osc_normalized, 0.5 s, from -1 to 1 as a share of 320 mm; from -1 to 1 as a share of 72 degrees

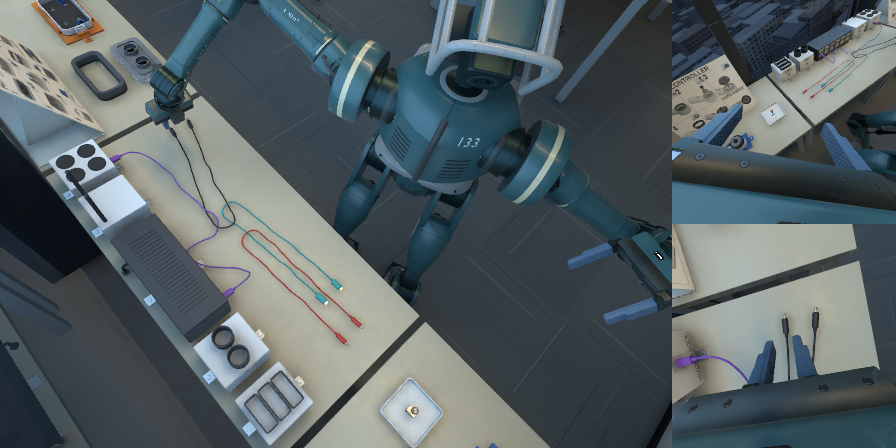R 204 -678 79, -12 -29 -95, -93 38 0, 25. L 306 359 403, 57 -60 -56, -82 -45 -35, 110. Base. Camera 760 -4 1038, -46 -11 -88, -45 88 12

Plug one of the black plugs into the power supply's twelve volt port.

[-0.009, -0.005, -0.030, 0.000, -0.001, -0.052, 0.55, 0.000, 0.000, 0.000, 0.000, 0.000, 0.000, -1.00, 0.000, 0.000, 0.000]
